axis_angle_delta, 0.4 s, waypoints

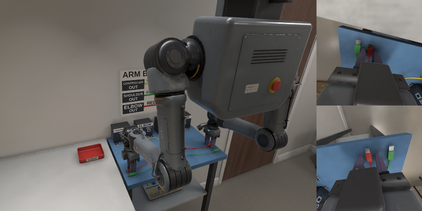R 336 -255 14, 0 0 -100, -100 -4 0, 36. L 311 259 14, 0 0 -100, 100 5 0, 23. Base. Camera -455 511 723, 82 -41 -40, -43 -90 5

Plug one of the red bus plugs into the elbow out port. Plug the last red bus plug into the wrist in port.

right position: 0.0 0.0 0.0; rotation: 0.11 -0.98 -0.18 0.1; gripper: 0.0
left position: 0.0 0.0 0.0; rotation: -0.10 -0.90 0.42 0.1; gripper: 0.0
base: 0.0 0.0 0.0
